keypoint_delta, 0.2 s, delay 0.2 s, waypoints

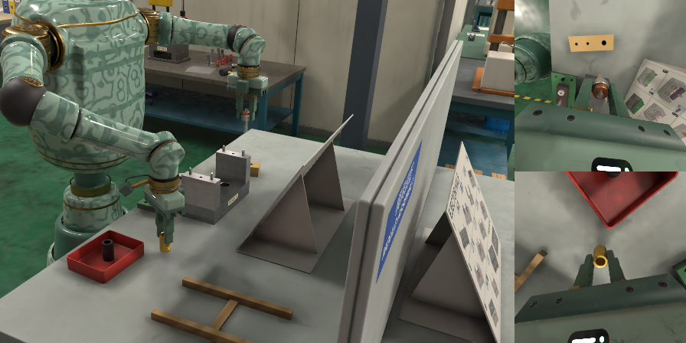R -182 632 1024, 0 100 0, -59 0 81, 25. L -8 471 1460, 0 100 0, 91 0 -41, 29. Base. Camera 687, 2 41 91, 100 -5 0

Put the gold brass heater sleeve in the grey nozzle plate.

R508415523496499512508499487 L499499500489500505515500494 B500500500
